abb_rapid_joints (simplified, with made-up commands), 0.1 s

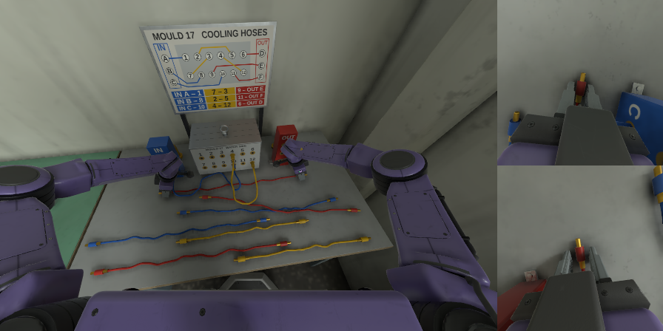R joints 90 24 56 69 58 86 -74, 594 -257 867, 6 -39 -92, -99 -15 0, 34. L joints 97 48 49 91 54 86 -60, 497 376 867, -6 39 -92, 99 15 0, 23. Torso joints 829. Base. Head 0 52. Camera 125 0 1538, 62 0 -79, 0 -100 0
T_ROB_R: MoveAbsJ [89.9,24.1,56.0,68.6,58.4,86.1,-74.2], v10, fine, tool0;
T_ROB_R: g_MoveTo 34.1;
T_ROB_L: MoveAbsJ [97.5,48.1,48.7,91.3,54.4,86.3,-59.6], v10, fine, tool0;
T_ROB_L: g_MoveTo 23.2;
Set_torso [828.6];
Set_base [0.0,0.0,0.0];
Set_head [-0.1,52.0];

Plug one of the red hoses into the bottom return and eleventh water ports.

T_ROB_R: g_MoveTo 0.1;
T_ROB_L: g_MoveTo 0.2;
Set_base [0.2,0.0,0.0];
Set_head [0.1,51.9];
